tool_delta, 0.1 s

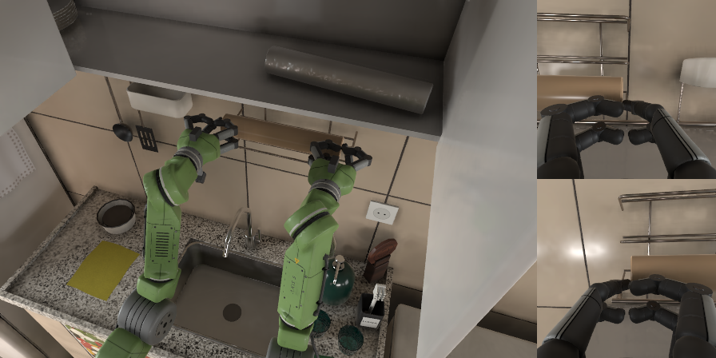R 170 554 637, 37 8 92, -93 0 37, 0, tips 0 1 147, 18 11 109, -18 11 109, -18 -11 109. L -117 554 734, 31 9 95, -95 0 31, 0, tips 1 0 147, 18 -11 108, -18 -11 108, -18 11 108. Camera 2155, 0 72 70, 100 0 0

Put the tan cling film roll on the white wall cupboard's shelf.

R492509452500502500500t500506497i500500500m500500501r500500501 L491508452499501500500t500494497i500500500m500500500r500500500
